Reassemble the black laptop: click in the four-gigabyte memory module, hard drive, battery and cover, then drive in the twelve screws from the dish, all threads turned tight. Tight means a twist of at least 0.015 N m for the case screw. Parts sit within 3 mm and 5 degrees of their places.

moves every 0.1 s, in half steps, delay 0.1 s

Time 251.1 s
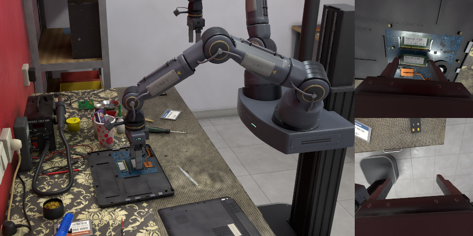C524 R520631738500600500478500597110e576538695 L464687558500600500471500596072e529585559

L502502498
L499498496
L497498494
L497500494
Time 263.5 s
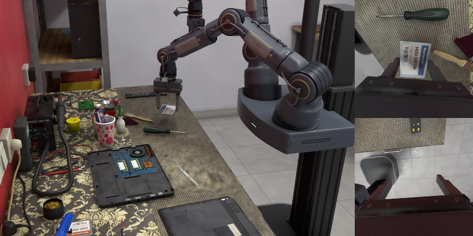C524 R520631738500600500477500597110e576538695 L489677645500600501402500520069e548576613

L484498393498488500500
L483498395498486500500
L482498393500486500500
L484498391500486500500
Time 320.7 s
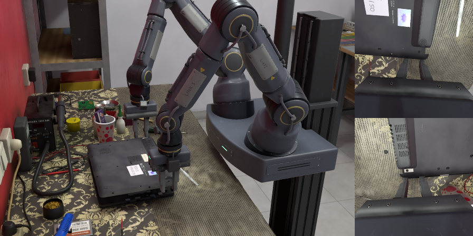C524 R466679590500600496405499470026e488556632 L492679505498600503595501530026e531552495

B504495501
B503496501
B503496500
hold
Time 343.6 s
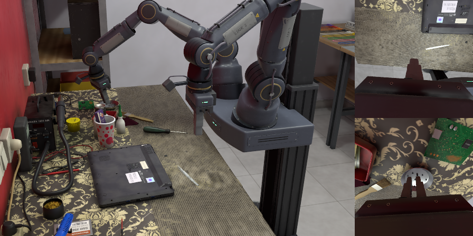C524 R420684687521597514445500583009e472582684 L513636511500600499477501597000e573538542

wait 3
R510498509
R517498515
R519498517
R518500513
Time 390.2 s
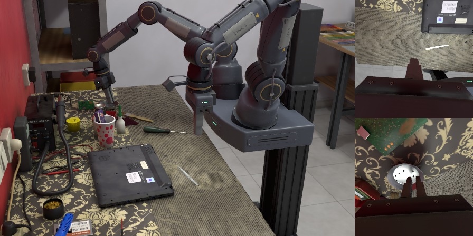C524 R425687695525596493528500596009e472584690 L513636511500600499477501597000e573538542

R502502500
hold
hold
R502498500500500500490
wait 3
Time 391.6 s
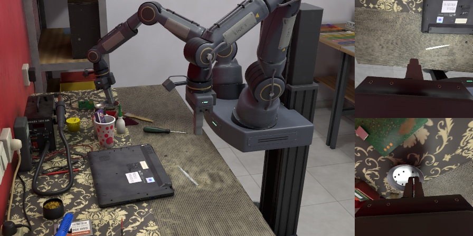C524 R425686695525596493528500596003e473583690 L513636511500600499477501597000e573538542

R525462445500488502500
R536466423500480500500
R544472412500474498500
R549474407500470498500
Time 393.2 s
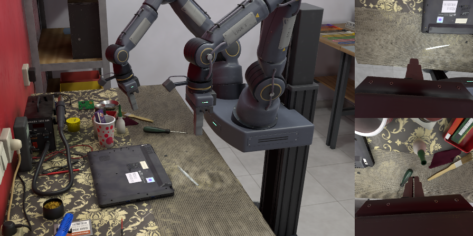C524 R459665621523597513453499588003e489558654 L513636511500600499477501597000e573538542

R517498396498470500500
R507504397498472500500
R499508397500472500500
R489516398500472500500
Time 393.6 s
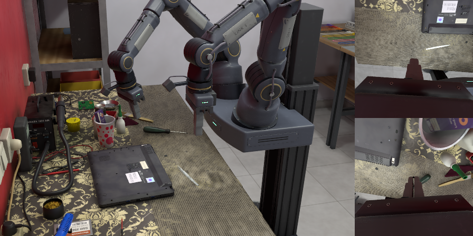C524 R462666599520597517435500576003e488565639 L513636510500600499477501597000e573538542

R482524402498472500500
R476538415498476500500
R474554429498482500500
R483564460498490502500
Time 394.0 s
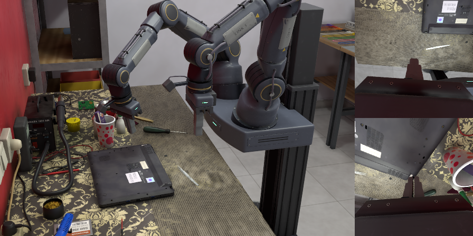C524 R457672578517596521421500562003e486582623 L513636510500600499477501597000e573538542

R494562487
R498544500
R499526504500500500500
R501514504
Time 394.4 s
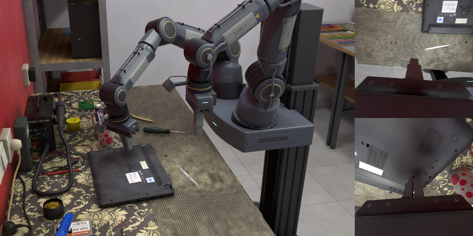C524 R456684574515597521420500559003e485589620 L513636510500600499477501597000e573538542

R503508504
R500504502
R500502502
hold
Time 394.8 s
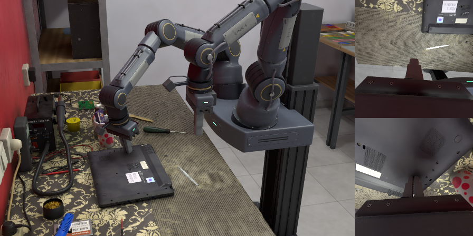C524 R456685575515597521419500559003e484590619 L513636510500600499477501597000e573538542

hold
R502502502500500500510
R502500502500500500507
hold
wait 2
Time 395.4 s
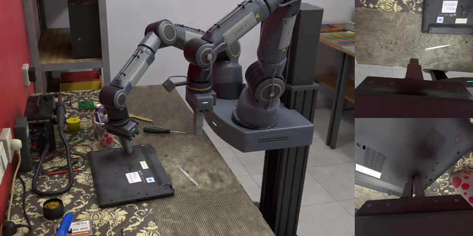C524 R456685574515596521419500559009e484591619 L513637510500600500477501597000e573538542

hold
hold
R500498502
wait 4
R501498504
hold
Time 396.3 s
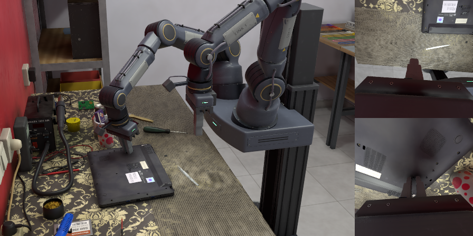C524 R456685575515596521419500559009e484590619 L513636510500600500477501597000e573538542

R501498504
hold
hold
R502488502
R503472506500502500500
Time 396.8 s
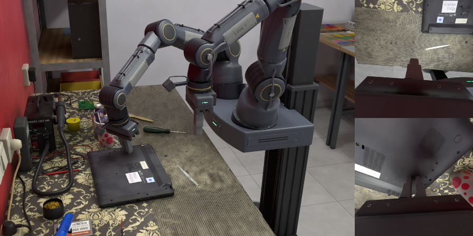C524 R456685575515596521420500559009e484590620 L513636510500600500477501597000e573538542

R511452518500506500500
R520434535500512500500
R525422553500520500500
R527422564500524500500
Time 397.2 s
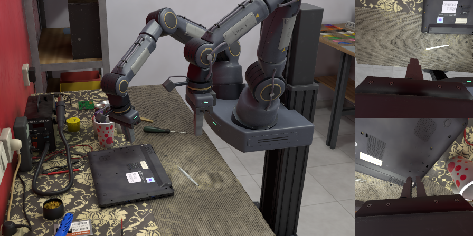C524 R459672581517597520425500566009e486576627 L513636510500600500477500597000e573538542

R519428578502532498500
R508440588502538498500
R496454596502544498500
R486466602502548498500
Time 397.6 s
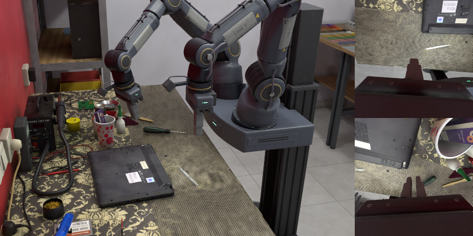C524 R461659599522596515446500584009e489561643 L513636510500600500477500597000e573538542

R478480599501548496500
R472488598502550498500
R466496599502550498500
R464502599500550498500
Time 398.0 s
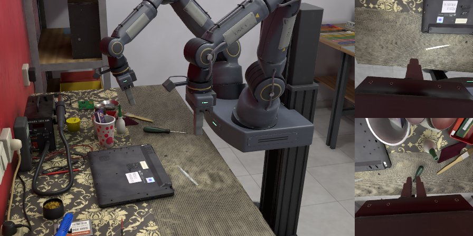C524 R455656621528596506481500598009e490556658 L513636510500600500477500597000e573538542

R459510594500550498500
R455516593500552498500
R452522591500550498500
R450524589500550498500
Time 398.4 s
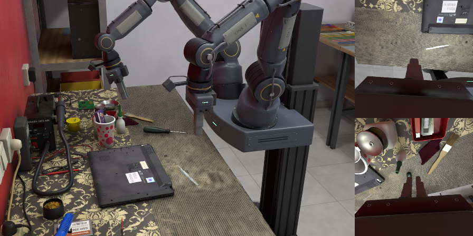C524 R445660641530595494519500598009e487558668 L513636511500600499477501597000e573538542

R447528586500548498500
R445532586500548498500
R445536584500546498500
R446536578500546498500
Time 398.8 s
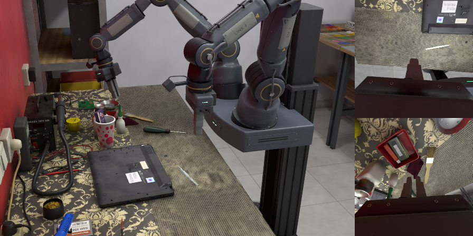C524 R433666659528595483552500585009e481566677 L513636511500600499477501597000e573538542

R444540576500546498500
R441544575498542500500
R439550573498540500500
R444552566500534500500
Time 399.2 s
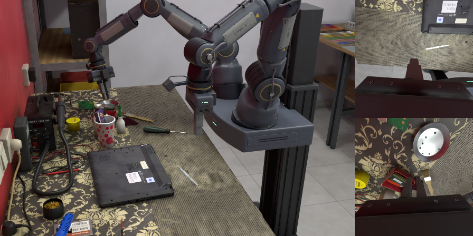C524 R420676675522594474577500564009e473579684 L513636511500600499477501597000e573538542

R457546560500522502500
R474536549500510502500
R487520531
hold
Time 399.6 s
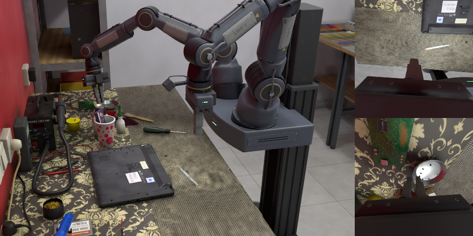C524 R414684686519594472583500555009e470591689 L513636511500600499477501597000e573538542

R502498500500500500500
hold
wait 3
R502498498
hold
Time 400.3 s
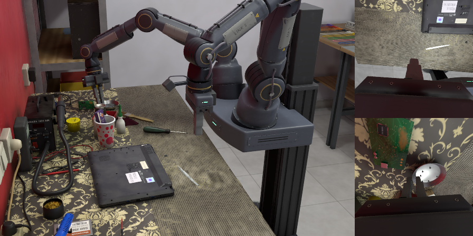C524 R414684686519594472583500555009e469591689 L513636511500600499477501597000e573538542

R502498498
hold
hold
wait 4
R515498520
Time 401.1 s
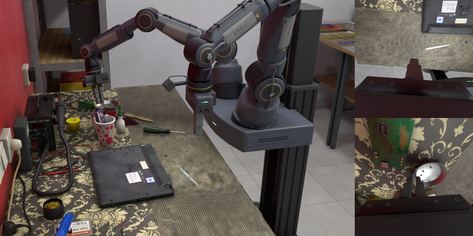C524 R414684685519594472583500555009e469591689 L513636511500600499477501597000e573538542

R531498539
R534498545
R529500538
R518504521
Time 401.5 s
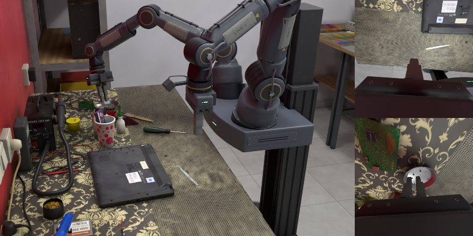C524 R419684693519594472583500555009e472587693 L513636511500600499477501597000e573538542

R507508507
R502510502
R502510500
R502510500
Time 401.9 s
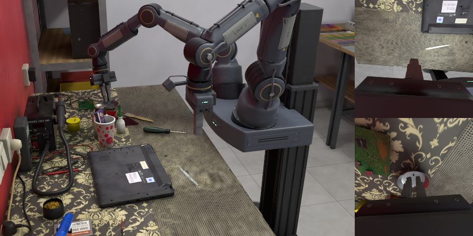C524 R420686695519594472583500555009e472588694 L513636511500600499477501597000e573538542

R502506500
hold
hold
R502498500500500502490
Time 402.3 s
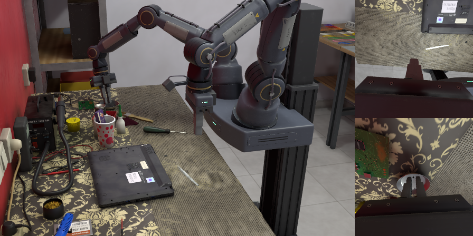C524 R420688695519594472583500555009e472589694 L513636511500600499477501597000e573538542

hold
hold
hold
hold
hold
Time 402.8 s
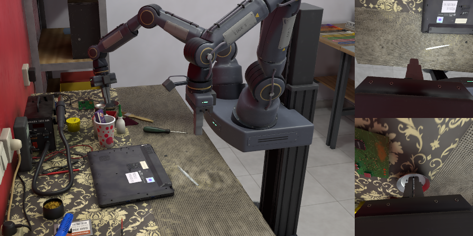C524 R420688695519594472583500555002e472588694 L513636511500600499477501597000e573538542

R502488500
R503474495500498500500
R514464475500484500500
R527462453500468500500
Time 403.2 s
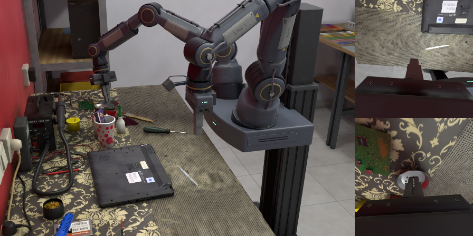C524 R421683692520594473580500559002e473584693 L513636511500600499477501597000e573538542

R537468439500450498500
R542472436500436498500
R546476438500430500500
R548474437500428500500
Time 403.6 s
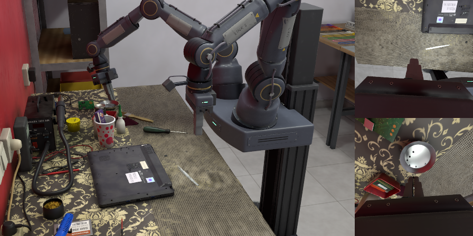C524 R430677679530594484547500588002e475575685 L513636511500600499477501597000e573538542

R549474441500430500500
R549474439500428500500
R549474439500430500500
R549474439500430500500
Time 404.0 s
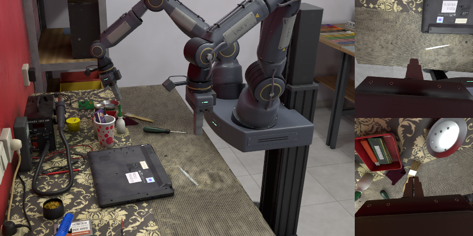C524 R440672666534594501496500600002e480567676 L513636511500600499477501597000e573538542

R547472440500428500500
R545472440502430500500
R542474436500430500500
R540478437500430498500
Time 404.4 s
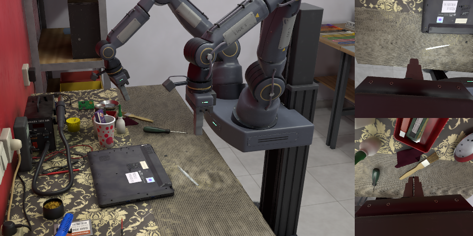C524 R448667654529594517451499587002e484561670 L513636511500600499477501597000e573538542

R539480439500430498500
R534482438500432500500
R532484434500430500500
R527488433500430500500
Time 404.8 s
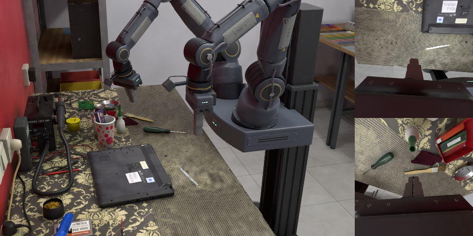C524 R457663638515594531410500544002e490556661 L513636511500600499477501597000e573538542

R521492432500430500500
R517496430500430500500
R512500427500430500500
R506506426498430500500
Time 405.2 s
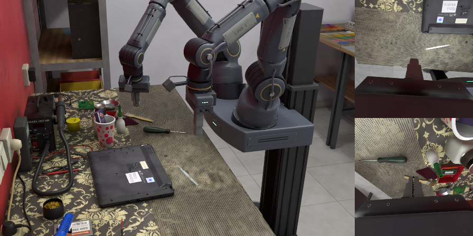C524 R460662622497594535400500492002e492555653 L513636510500600499477501597000e573538542

R499512423498430500500
R493518420500430500500e488524463
R487524419500432500500
R478532416498430500500
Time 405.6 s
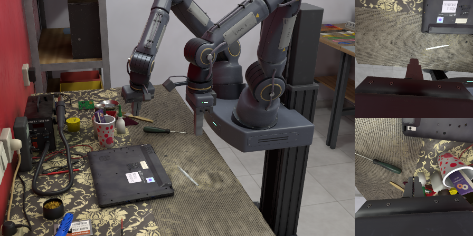C524 R458666605481594529418501443002e490560644 L513636510500600499477501597000e573538542

R470540416498432500500
R461548413498432500500
R456552416498438502500
R457552422498448502500
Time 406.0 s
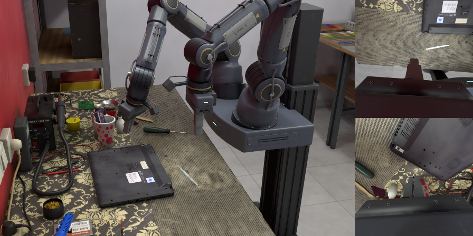C524 R450676586470594516455501411002e485571635 L513636510500600499477501597000e573538542

R472542428498464500500
R490526441498484500500
R500518464498494500500
R502514489
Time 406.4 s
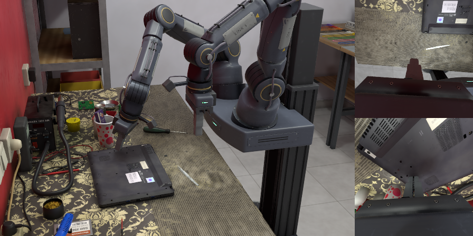C524 R447683573467594510471500404002e483581627 L513637510500600499477501597000e573538542

R500510502
R501508504
R500504502
hold
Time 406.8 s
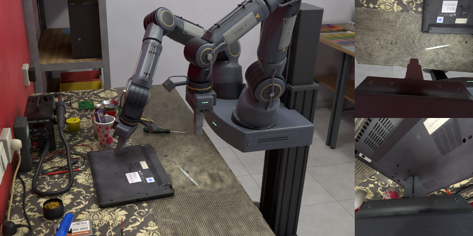C524 R447685573467594510471500404002e483582627 L513636511500600499477501597000e573538542

hold
R500500502500500500510
R500500502500500500508
hold
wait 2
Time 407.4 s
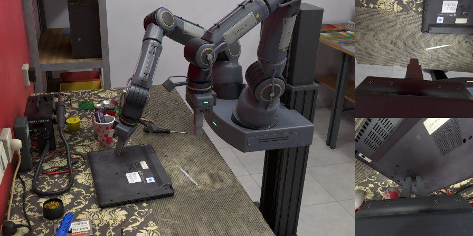C524 R447685573467594510472500404012e483582627 L513637510500600500477501597000e573538542

R502496502
hold
hold
hold
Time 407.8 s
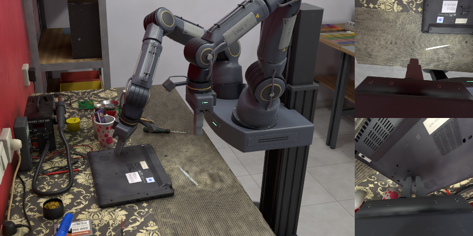C524 R447685573467594510472500404010e483582627 L513636510500600499477501597000e573538542

hold
hold
R501500504
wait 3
R500486502
R503474508
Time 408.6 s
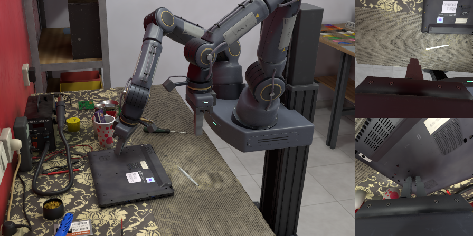C524 R447685573467594510471500404010e483581627 L513636510500600500477501597000e573538542

R516470534500504500500
R529474566500508500500
R537478587500512500500
R543484598500516498500
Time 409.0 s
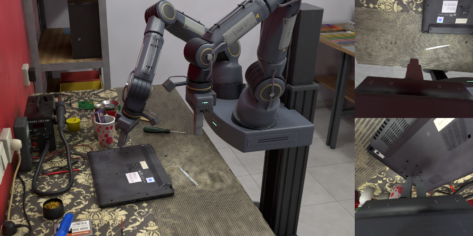C524 R451679582468594511468500405010e485571635 L513636510500600500477500597000e573538542

R541488603499518496500
R534488608499520496500
R524490610500520498500e507462566
R517492613500520498500
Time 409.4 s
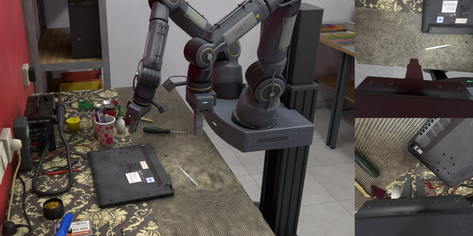C524 R459677604471595514455500411010e488561648 L513636510500600500477500597000e573538542

R506494612500522498500
R498494612499522496500
R490498611497522496500
R481500607498522498500
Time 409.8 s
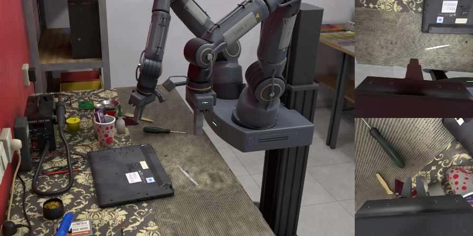C524 R459676628475595517442500419010e490556662 L513636510500600500477500597000e573538542

R469502606500522498500
R460504604500520498500
R453506597498520498500
R445508594498520498500
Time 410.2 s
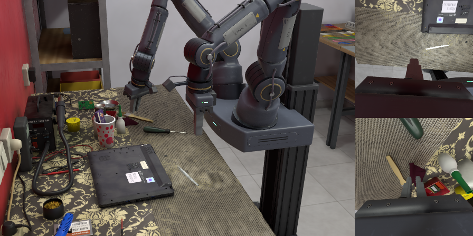C524 R452677650480596520430500429010e490555675 L513636511500600500477501597000e573538542

R436510590500520498500
R433512582500518498500
R425514575498516500500
R425518573498514500500
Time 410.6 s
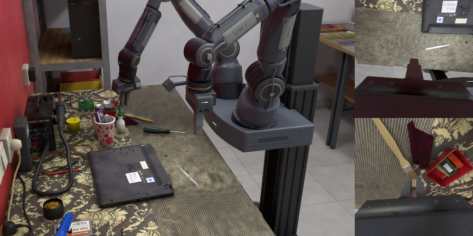C524 R438679669484596521420500440010e486561685 L513636511500600499477501597000e573538542

R444524566500510500500
R469526556
R489516530
R498504511
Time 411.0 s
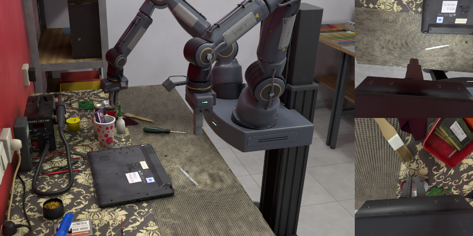C524 R427684682486597522417500445010e482568690 L513636511500600499477501597000e573538542

hold
hold
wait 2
R502498498
hold
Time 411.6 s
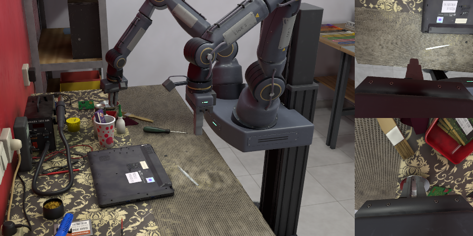C524 R427685683486597522417500445010e482568690 L513636511500600499477501597000e573538542

hold
R502500500
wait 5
R498498511
R491498522
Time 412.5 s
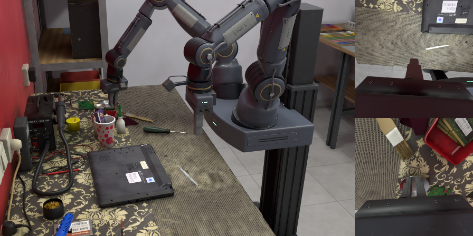C524 R427685683486597522417500445010e482568690 L513636511500600499477501597000e573538542

R490498526
R493500521
R496504513
R499508506
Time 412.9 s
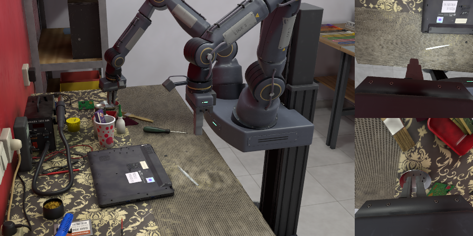C524 R425685687486597522417500445010e482569692 L513636511500600499477501597000e573538542

R500510502
R502510500
R502508500
R502506500
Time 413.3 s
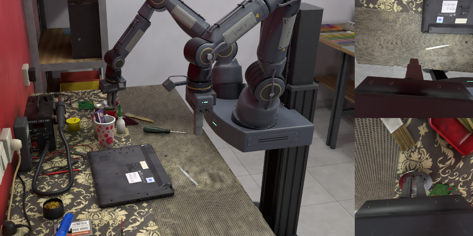C524 R425687688486597522417500445010e481570692 L513636511500600499477501597000e573538542

hold
hold
hold
R502498500500500500490
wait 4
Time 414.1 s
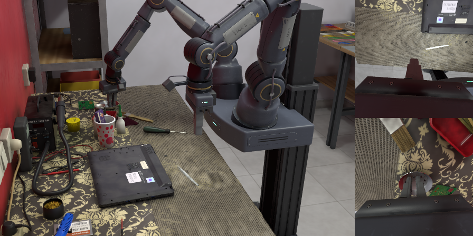C524 R425688688486597522417500445006e480571692 L513636511500600499477501597000e573538542

hold
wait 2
R500488500
R503476495
R513464469
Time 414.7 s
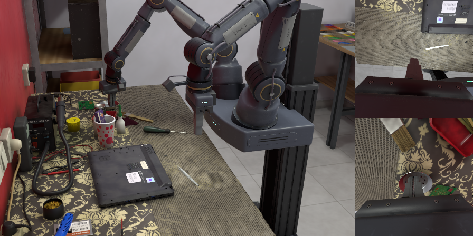C524 R425686687486597522417500445003e481569692 L513636511500600499477501597000e573538542

R525462443
R536466421
R546472413
R552474410
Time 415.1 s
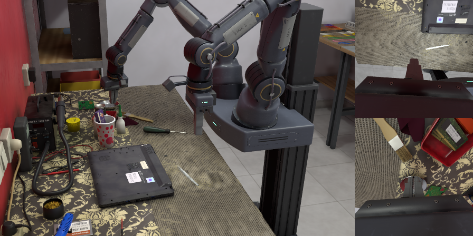C524 R431679674485596522417500445003e485562684 L513636511500600499477501597000e573538542

R554474410
R556472410
R556472412
R556474408
